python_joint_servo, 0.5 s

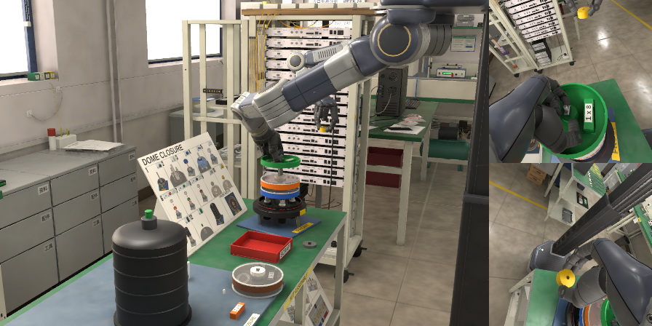R joints 54 86 -105 66 111 -107 -149, 410 -364 287, 0 0 -100, -95 32 0, 24, tips 15 25 124, 24 64 126, 6 64 126, -10 43 56, -22 42 51. L joints -3 62 -76 44 101 -60 -38, 476 -142 205, -36 -8 -93, -23 97 0, 12, tips 18 -27 107, 17 -65 109, 6 -43 68, -10 -40 60, -21 -39 54. Torso joints 770. Base. Camera -111 1341 611, 42 -87 -25, -90 -44 0
right.servo_j([0.946, 1.503, -1.828, 1.153, 1.939, -1.867, -2.599])
right.gripper.move(0.024)
right.move_thumb(0.015, 0.025, 0.124)
right.move_index(0.024, 0.064, 0.126)
right.move_middle(0.006, 0.064, 0.126)
right.move_ring(-0.010, 0.043, 0.056)
right.move_little(-0.022, 0.042, 0.051)
left.servo_j([-0.051, 1.075, -1.327, 0.764, 1.764, -1.039, -0.668])
left.gripper.move(0.012)
left.move_thumb(0.018, -0.027, 0.107)
left.move_index(0.017, -0.065, 0.109)
left.move_middle(0.006, -0.043, 0.068)
left.move_ring(-0.010, -0.040, 0.060)
left.move_little(-0.021, -0.039, 0.054)
torso.move(0.770)
base.move(0.000, 0.000, 0.000)

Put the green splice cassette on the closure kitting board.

right.servo_j([0.946, 1.502, -1.829, 1.154, 1.939, -1.865, -2.598])
right.gripper.move(0.009)
right.move_thumb(0.016, 0.039, 0.120)
right.move_index(0.023, 0.055, 0.123)
right.move_middle(0.007, 0.058, 0.124)
right.move_ring(-0.011, 0.043, 0.056)
right.move_little(-0.021, 0.042, 0.051)
left.servo_j([0.260, 1.114, -1.423, 1.171, 1.698, -1.060, -0.413])
left.gripper.move(0.000)
left.move_thumb(0.018, -0.030, 0.105)
left.move_index(0.019, -0.058, 0.105)
left.move_middle(0.006, -0.044, 0.064)
left.move_ring(-0.010, -0.041, 0.057)
left.move_little(-0.021, -0.040, 0.052)
